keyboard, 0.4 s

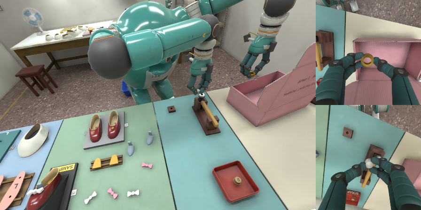R 127 374 464, -2 100 0, 84 2 55, 6, tips 0 -12 145, 12 13 147, -12 8 145. L 351 341 511, 1 100 0, 95 0 30, 19, tips 0 18 145, 12 -19 146, -12 -18 146. Base. Camera 507, -7 69 72, 99 10 0

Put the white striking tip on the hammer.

R> d29 s6 e1 x6 thumb 0 -1 1 L> x16
